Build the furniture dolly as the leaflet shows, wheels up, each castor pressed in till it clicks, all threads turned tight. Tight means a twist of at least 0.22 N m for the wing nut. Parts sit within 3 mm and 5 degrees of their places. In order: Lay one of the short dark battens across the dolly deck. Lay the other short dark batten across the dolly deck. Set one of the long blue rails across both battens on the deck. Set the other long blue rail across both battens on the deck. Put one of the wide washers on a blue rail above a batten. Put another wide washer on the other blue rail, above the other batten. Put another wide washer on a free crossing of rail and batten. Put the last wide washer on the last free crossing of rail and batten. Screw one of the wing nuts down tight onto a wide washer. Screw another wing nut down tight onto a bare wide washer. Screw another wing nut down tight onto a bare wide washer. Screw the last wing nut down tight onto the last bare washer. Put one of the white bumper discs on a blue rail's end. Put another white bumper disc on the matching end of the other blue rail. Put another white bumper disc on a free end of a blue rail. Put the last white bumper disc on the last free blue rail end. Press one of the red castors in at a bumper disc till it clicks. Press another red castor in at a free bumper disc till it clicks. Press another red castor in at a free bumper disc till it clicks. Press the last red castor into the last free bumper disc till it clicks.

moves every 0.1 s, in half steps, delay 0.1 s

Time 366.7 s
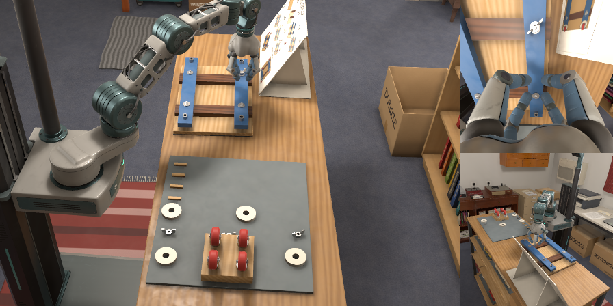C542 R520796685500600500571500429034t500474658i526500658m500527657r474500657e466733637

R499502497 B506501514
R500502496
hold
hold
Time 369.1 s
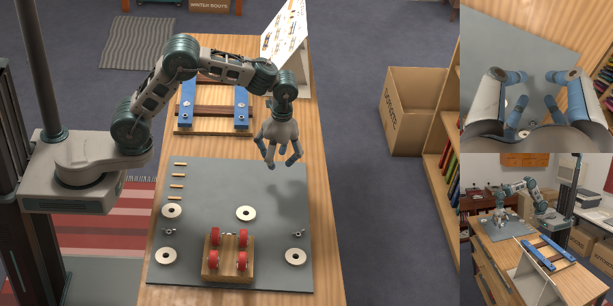C542 R547803575500600500590501456054t500464658i536500658m500537657r464500657e478719578

R532510368498490499500
R532514368498490499500
R531516370498490499500
R530520375500492500500
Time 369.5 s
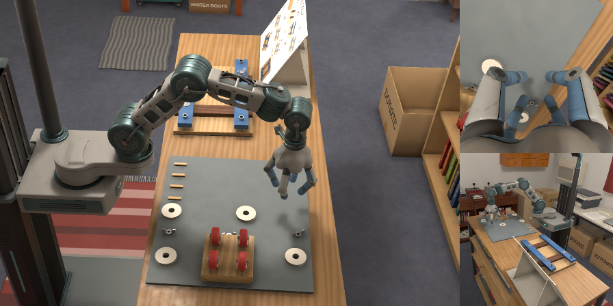C542 R554805546500600500593500463054t500464658i536500658m500537657r464500657e485725562

R527522387500492500500
R519518418498494499500
R512512448498496499500
R507506478
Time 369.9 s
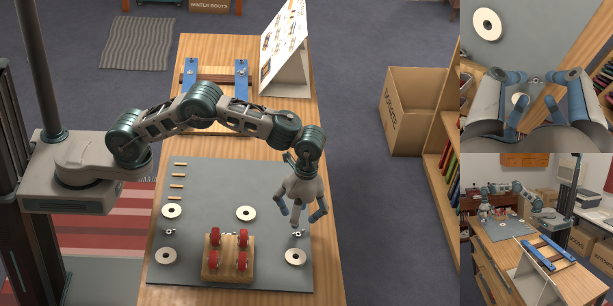C542 R558808528499600500594501467054t500464658i536500658m500537657r464500657e491734550

hold
R500502500
hold
hold
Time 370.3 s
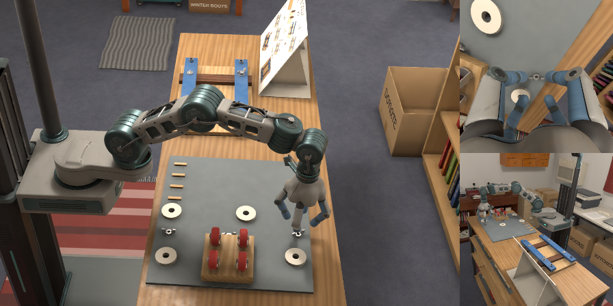C542 R558809527499600500594500467054t500464658i536500658m500537657r464500657e491735550

hold
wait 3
R500516500500502500500t500510500i494500500m500489500r510500500
R500532500501504498500
R500550500501506498500t500506500i494500500m500495500r504500500
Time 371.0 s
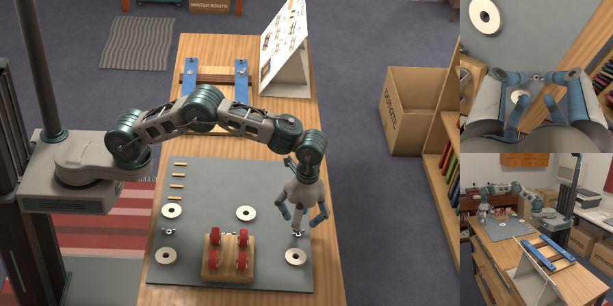C542 R558812527500600500594500466040t500471658i533500658m500529657r470500657e491735550

R498558499t500503500i494500500m500497500r504500500
R498548499500502500500t500502499i498500499m500498499r502500499
R500532500t500505498i494500498m500493498r507500498
R500516500t500502499i497500499m500498499r501500499
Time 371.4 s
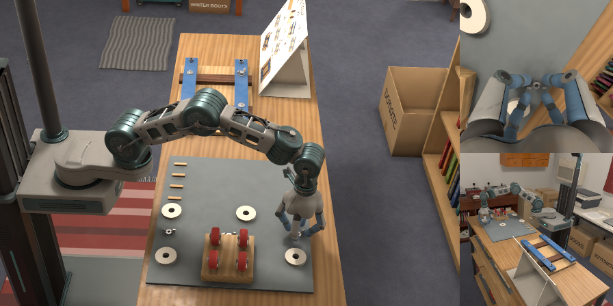C542 R558821527500600500593500464032t500475657i528500657m500526657r474500657e493738549

Rt500503499i494500498m500496498r504500498
Rm500497499r503500499
hold
Rt500501501i500500502m500500502r500500502
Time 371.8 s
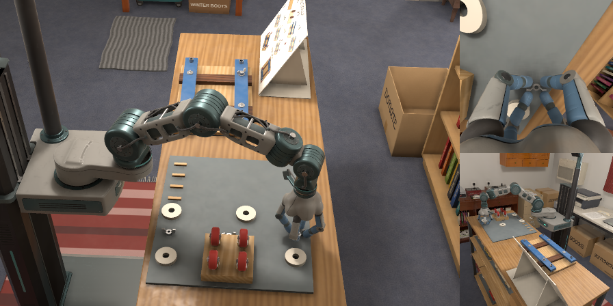C542 R558822527500600500593500464025t500478656i522500656m500522656r478500655e493738549

Ri500500502m500500502r500500502
Rt500502501i499500502m500499502
Rt500503501i497500501m500497501r503500501
Rt500504500i496500500m500496500r504500500
Rt500505500i495500500m500495500r504500500
Rt500505500i495500500m500495500r505500500
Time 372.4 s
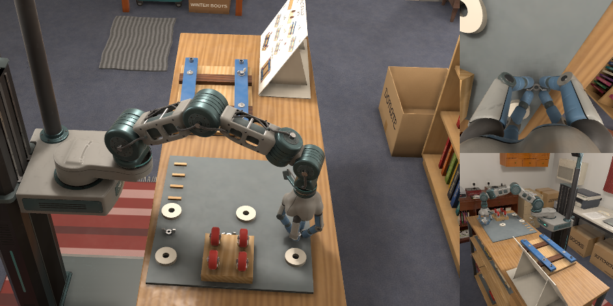C542 R558822527500600500593500464019t500481657i520500657m500519657r480500657e493738549

Rt500504500i495500500m500495500
Rt500505500i495500500m500495500r504500500
Rt500505500i495500500m500495500r505500500
Rt500501499i498500499m500498499r501500499
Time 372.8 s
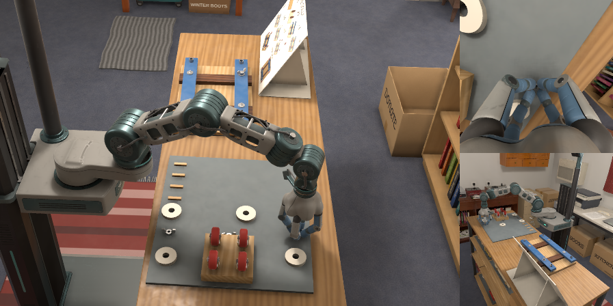C542 R558822527500600500593500464009t500487658i515500658m500514658r484500658e493738549

Rt500503498i494500497m500494497r506500497
Rm500494496
Ri495500497r505500497
Rr504500498
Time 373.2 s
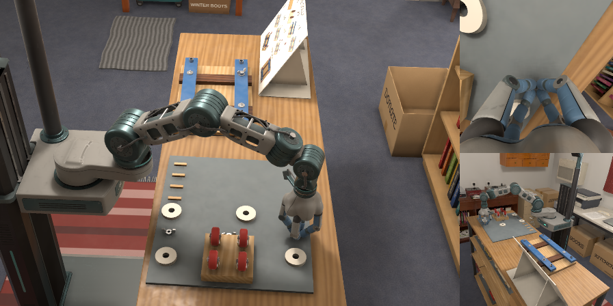C542 R558822527500600500593500464008t500487657i514500658m500514658r485500657e493738549

hold
hold
R500486500
R498468503500498500500
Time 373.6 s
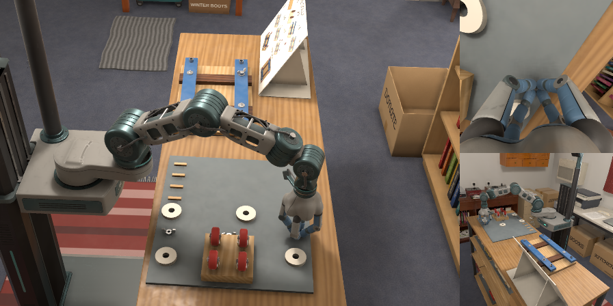C542 R558822527500600500593500464008t500487657i514500657m500514657r485500657e493737549

R486452522500490500500
R471444546500478500500
R455442574500466500500
R443446594499456502500
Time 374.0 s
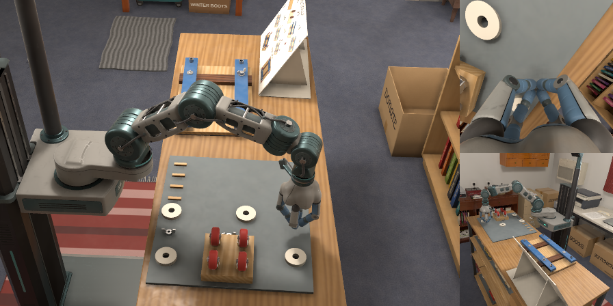C542 R554811533501600500597499474008t500487657i514500657m500514657r485500657e486727556

R435460606499450502500
R433472609499448502500e431444570
R430486610501448503500e432456566
R431496612501446503500
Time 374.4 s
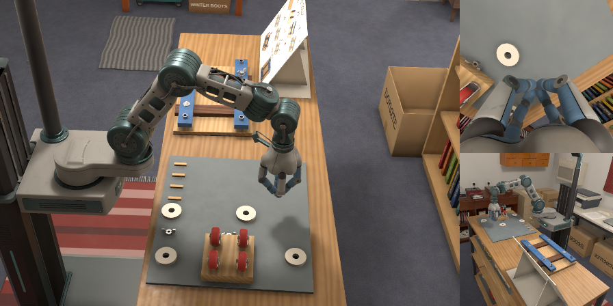C542 R540802555501600499599499511008t500487657i514500657m500514657r485500657e471714570

R431500612501446503500
R431502612501446503500
R430502614501446503500
R431500612502446501500
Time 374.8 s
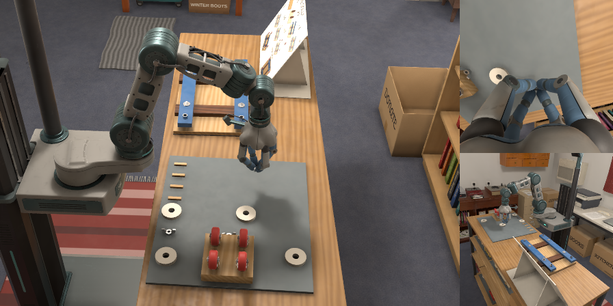C542 R525802579500600499587500549008t500487657i514500657m500514657r485500657e457709580

R430498610502446501500
R432496611501446503500
R432494611501448503500
R431494612502448501500
